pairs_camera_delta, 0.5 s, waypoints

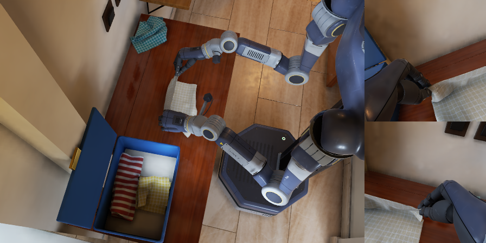R -13 -199 1312, -42 67 62, -90 -39 -18, 0, tips 15 47 125, 23 53 127, 3 46 125, -12 47 122, -28 49 110. L -58 -16 1240, -28 2 96, 93 23 27, 0, tips 14 -42 125, 21 -51 126, 3 -48 126, -13 -47 121, -28 -49 109. Base. Camera 1233, 2 -37 -93

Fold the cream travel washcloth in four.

R: position x=+35 y=+18 z=+24 rotation rx=+3.7 ry=+0.5 rz=-0.1 thumb thumb_x=+4 thumb_y=+32 thumb_z=-16 index index_x=-4 index_y=-23 index_z=-10 middle middle_x=+2 middle_y=-9 middle_z=-5 ring ring_x=+0 ring_y=+1 ring_z=+0 little little_x=+0 little_y=+0 little_z=+0 | L: position x=+34 y=+18 z=+22 rotation rx=-2.8 ry=-0.9 rz=+0.3 thumb thumb_x=+5 thumb_y=-32 thumb_z=-16 index index_x=-2 index_y=+19 index_z=-8 middle middle_x=+1 middle_y=+10 middle_z=-5 ring ring_x=+0 ring_y=+0 ring_z=+0 little little_x=+0 little_y=-1 little_z=+0 | base forward=+0 left=+0 turn_left=+0.0
